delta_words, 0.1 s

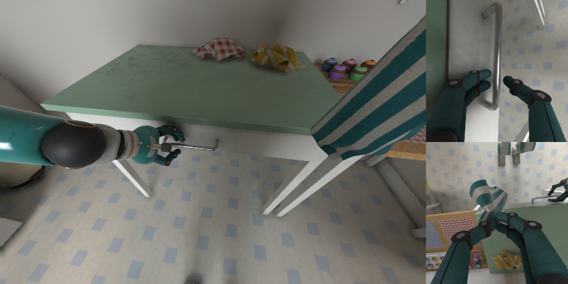R 220 -43 173, 2 100 0, -98 2 21, 0, tips 0 -6 144, 12 6 144, -12 5 146. L -109 330 278, 44 69 58, -12 68 -73, 21, tips 0 19 146, 12 -18 147, -12 -18 146. Base. Head 9 49. Camera 1042, 0 75 66, 100 0 0

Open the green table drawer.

R right 0t500518490i500489495m500484492 L right 0 tipaway 0 close 8t500495500i500505500m500504500 B500500500
